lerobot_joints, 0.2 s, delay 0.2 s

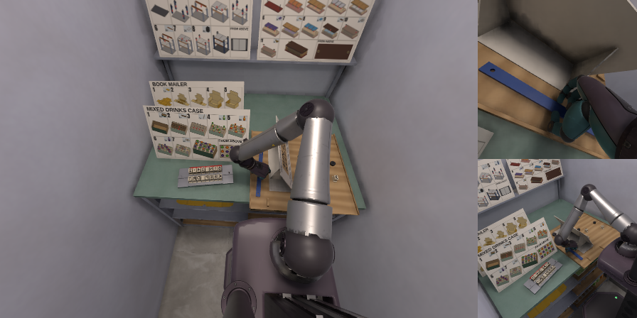R joints 8 73 42 102 97 -78 -2, 449 66 18, 5 -1 -100, -6 -100 0, 9, tips 18 30 107, 18 62 108, 7 45 63, -10 42 56, -22 42 51. Torso joints 820. Base. Head 3 57. Camera 13 157 842, 54 3 -84, 5 -100 0
{"j1.pos": 7.9, "j2.pos": 72.8, "j3.pos": 42.0, "j4.pos": 101.9, "j5.pos": 96.6, "j6.pos": -77.8, "j7.pos": -1.6, "grip.pos": 9, "thumb_x.pos": 18.1, "thumb_y.pos": 29.7, "thumb_z.pos": 106.9, "index_x.pos": 18.1, "index_y.pos": 62.2, "index_z.pos": 107.7, "middle_x.pos": 6.6, "middle_y.pos": 44.9, "middle_z.pos": 62.9, "ring_x.pos": -9.9, "ring_y.pos": 41.8, "ring_z.pos": 56.3, "little_x.pos": -21.8, "little_y.pos": 41.5, "little_z.pos": 50.8, "t1.pos": 820.3, "forward.pos": 0.0, "left.pos": 0.0, "turn_left.pos": 0.0, "pan.pos": 2.8, "tilt.pos": 57.3}

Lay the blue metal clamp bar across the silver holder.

{"j1.pos": 5.5, "j2.pos": 66.0, "j3.pos": 41.2, "j4.pos": 111.9, "j5.pos": 89.3, "j6.pos": -77.3, "j7.pos": 16.3, "grip.pos": 0, "thumb_x.pos": 17.9, "thumb_y.pos": 35.8, "thumb_z.pos": 103.7, "index_x.pos": 19.2, "index_y.pos": 54.5, "index_z.pos": 103.8, "middle_x.pos": 6.6, "middle_y.pos": 44.7, "middle_z.pos": 63.2, "ring_x.pos": -10.6, "ring_y.pos": 41.6, "ring_z.pos": 56.7, "little_x.pos": -21.4, "little_y.pos": 41.5, "little_z.pos": 50.6, "t1.pos": 820.5, "forward.pos": -0.2, "left.pos": 0.2, "turn_left.pos": 0.0, "pan.pos": 2.7, "tilt.pos": 57.3}
